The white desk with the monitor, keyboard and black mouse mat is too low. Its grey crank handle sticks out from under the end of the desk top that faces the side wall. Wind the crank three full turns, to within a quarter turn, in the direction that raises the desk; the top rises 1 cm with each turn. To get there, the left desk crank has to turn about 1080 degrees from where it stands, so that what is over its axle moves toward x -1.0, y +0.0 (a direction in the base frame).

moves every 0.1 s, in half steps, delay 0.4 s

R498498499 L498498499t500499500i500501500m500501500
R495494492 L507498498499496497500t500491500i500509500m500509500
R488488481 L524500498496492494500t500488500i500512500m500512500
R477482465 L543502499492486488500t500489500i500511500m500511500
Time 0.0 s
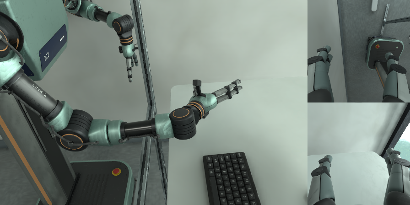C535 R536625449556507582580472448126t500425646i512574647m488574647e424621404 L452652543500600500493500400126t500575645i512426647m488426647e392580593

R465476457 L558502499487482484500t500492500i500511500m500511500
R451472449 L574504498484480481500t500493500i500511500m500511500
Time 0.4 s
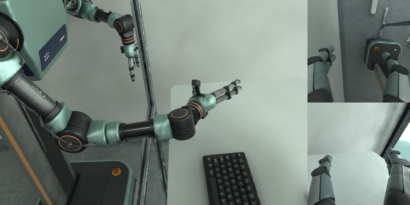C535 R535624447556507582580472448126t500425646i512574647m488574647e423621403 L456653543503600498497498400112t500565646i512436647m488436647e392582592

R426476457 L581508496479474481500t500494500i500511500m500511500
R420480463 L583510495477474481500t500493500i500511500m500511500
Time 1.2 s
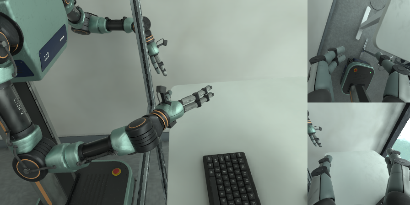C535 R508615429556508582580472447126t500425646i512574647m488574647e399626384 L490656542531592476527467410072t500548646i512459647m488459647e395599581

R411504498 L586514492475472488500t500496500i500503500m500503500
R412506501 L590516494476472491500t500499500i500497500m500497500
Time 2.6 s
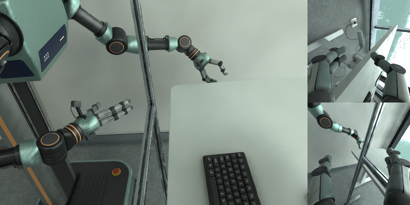C535 R446621431557507582580472447126t500425646i512574647m488574647e341598361 L557670535566566465562425478057t500538645i512464647m488464647e440612543

L499496502500500500500
hold
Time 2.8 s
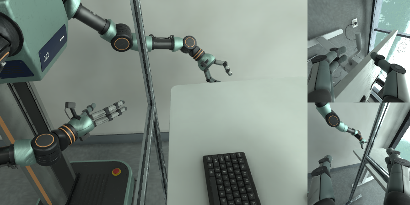C535 R442622433557507582580472447126t500425646i512574647m488574647e336596363 L561671534566567466566427484057t500538645i512464647m488464647e447607540

hold
L498498499
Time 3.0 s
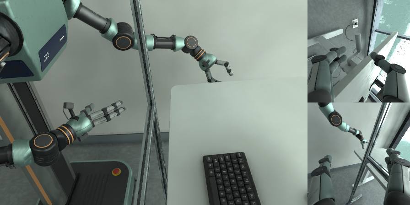C535 R441622433556507582580472447126t500425646i512574647m488574647e335595364 L562671534566568467567427485057t500538645i512464647m488464647e449606539

hold
R496498499 L496496499
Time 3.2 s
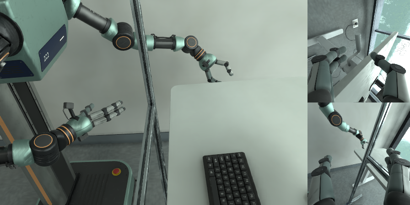C535 R441622433556507582580472448126t500425646i512574647m488574647e335595364 L562671535566568467567428485057t500538645i512464647m488464647e450606540

hold
hold
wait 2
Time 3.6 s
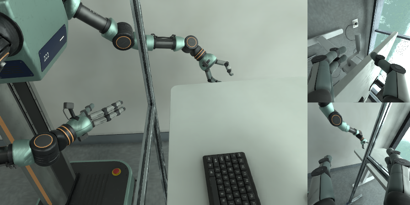C535 R441622433556507582580472448126t500425646i512574647m488574647e335595364 L562671534566568467567428485057t500538645i512464647m488464647e450606539

R499500502
R499502502
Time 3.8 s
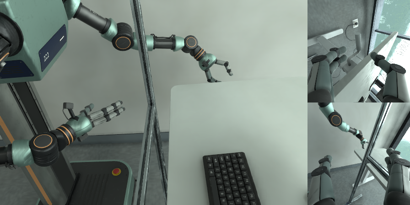C535 R441622433556507582580472448126t500425646i512574647m488574647e335594363 L561671534565568467567428485057t500538645i512464647m488464647e449606540

R498506499e501510498 Le495512502
R498510499e503512493
R498514499e502516494 L497498501e492524505
R498516499e500518500 Le492522505
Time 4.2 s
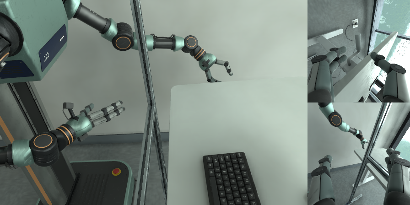C535 R441622433556507582580472448126t500425646i512574647m488574647e335595363 L562671534565568467567428485057t500538645i512464647m488464647e449606540

R498518499e500520500 Le492524503
R498522499e500524500 L498496499e494528504
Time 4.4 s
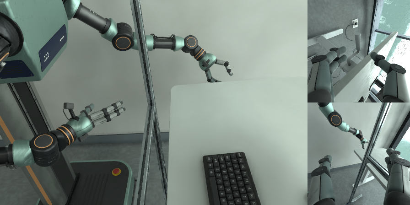C535 R441623433556507582580472448126t500425646i512574647m488574647e335595364 L562671534566568467567427485057t500538645i512464647m488464647e449607540

R498524499e500528500 Le493530506
R498528499e500530500 Le493532506
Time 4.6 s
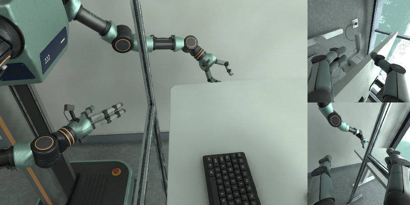C535 R441625433556507582580472448126t500425646i512574647m488574647e335597363 L562671534566568467567427485057t500538645i512464647m488464647e448609540

R497530501e500532500 Le493534506
R497532501e500536500 Le495536507
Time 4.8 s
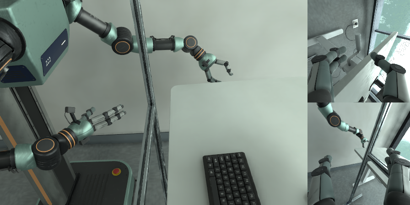C535 R441628433556507582580472448126t500425646i512574647m488574647e335600363 L561671535566568467567428485057t500538645i512464647m488464647e447613541

R498534499e501538498 Le495538507
R500536500e501538498 L500496500e497538507
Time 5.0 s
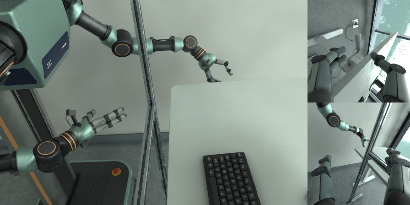C535 R441630433556507582580472448126t500425646i512574647m488574647e335602363 L561671535566568467567428485057t500538645i512464647m488464647e446615541

R500538500e501540498 Le497540507
R498538499e501542498 Le499540508
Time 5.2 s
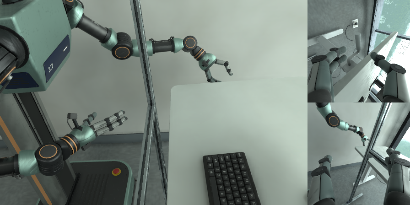C535 R441633433556507582580472448126t500425646i512574647m488574647e335605363 L561671534566568467567428485057t500538645i512464647m488464647e445619542

R498542499e500544500 Le499540508
R498542499e499544504 Le499538508
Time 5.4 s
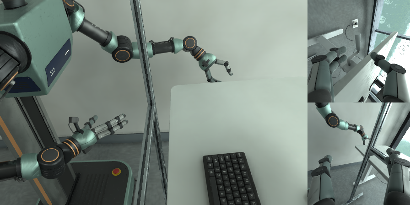C535 R441637433556507582580472448126t500425646i512574647m488574647e335609363 L561671534566568467567428485057t500538645i512464647m488464647e445623543

R498544499e500546506 Le502538507
R498546499e500546506 Le502538507
